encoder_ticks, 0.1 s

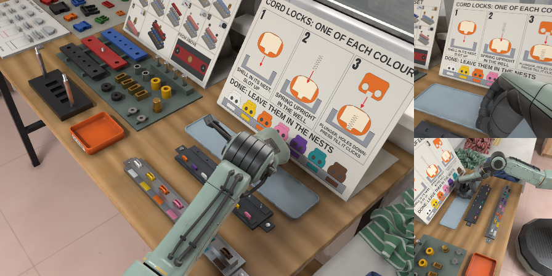R joints 8 23 84 14 -64 24, 769 -5 14, 18 44 -88, 92 -39 0, 0, tips 23 47 129, 25 63 131, 8 54 79, -14 50 70. Torso joints 585. Base. Camera 162 -255 713, 62 36 -70, 49 -87 -1
2138,2312,3005,2204,1319,2316,0,23,47,129,25,63,131,8,54,79,-14,50,70,585,0,0,2048

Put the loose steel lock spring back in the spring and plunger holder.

2081,2333,3023,2063,1239,2336,0,23,50,127,25,60,130,8,54,79,-14,50,70,585,0,0,2048
